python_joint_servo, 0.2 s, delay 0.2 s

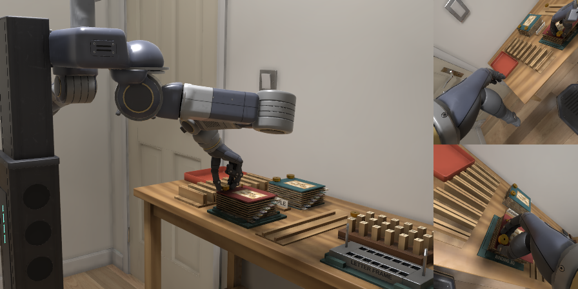R joints 32 83 -105 119 39 -83 97, 423 -74 76, 0 0 -100, 100 -3 0, 26, tips 15 26 125, 24 67 126, 6 67 125, -10 43 56, -22 41 51. L joints 87 79 -45 131 98 -103 27, 307 277 259, -12 0 -99, -96 24 12, 96, tips 15 12 123, 21 -106 124, 4 -106 125, -13 -107 122, -28 -104 102. Torso joints 568. Base. Camera -396 -1170 443, 57 80 -18, 81 -58 2
right.servo_j([0.551, 1.448, -1.836, 2.079, 0.677, -1.453, 1.692])
right.gripper.move(0.026)
right.move_thumb(0.015, 0.026, 0.125)
right.move_index(0.024, 0.067, 0.126)
right.move_middle(0.006, 0.067, 0.125)
right.move_ring(-0.010, 0.043, 0.056)
right.move_little(-0.022, 0.041, 0.051)
left.servo_j([1.526, 1.380, -0.790, 2.280, 1.713, -1.800, 0.476])
left.gripper.move(0.096)
left.move_thumb(0.015, 0.012, 0.123)
left.move_index(0.021, -0.106, 0.124)
left.move_middle(0.004, -0.106, 0.125)
left.move_ring(-0.013, -0.107, 0.122)
left.move_little(-0.028, -0.104, 0.102)
torso.move(0.568)
base.move(0.000, 0.000, 0.000)

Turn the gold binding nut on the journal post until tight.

right.servo_j([0.777, 1.640, -1.952, 2.039, 0.937, -0.703, 0.883])
right.gripper.move(0.029)
right.move_thumb(0.015, 0.024, 0.124)
right.move_index(0.024, 0.069, 0.126)
right.move_middle(0.006, 0.068, 0.125)
right.move_ring(-0.010, 0.042, 0.062)
right.move_little(-0.021, 0.040, 0.056)
left.servo_j([1.527, 1.377, -0.794, 2.280, 1.710, -1.799, 0.473])
